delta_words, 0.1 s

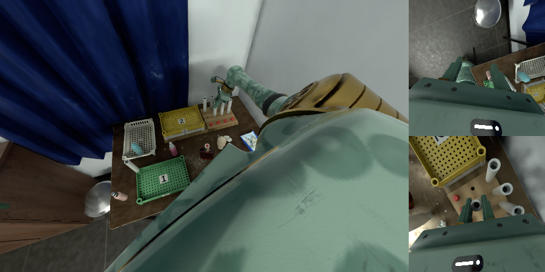R 65 581 608, -42 91 0, -1 -1 100, 20. L -571 425 8, -3 100 8, 24 -7 97, 63. Base. Head -47 57. Camera 703, 0 84 55, 100 0 0

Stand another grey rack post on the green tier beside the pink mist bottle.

R left 9 up 38 near 12 tipaway 0 close 20 L right 0 B500500500
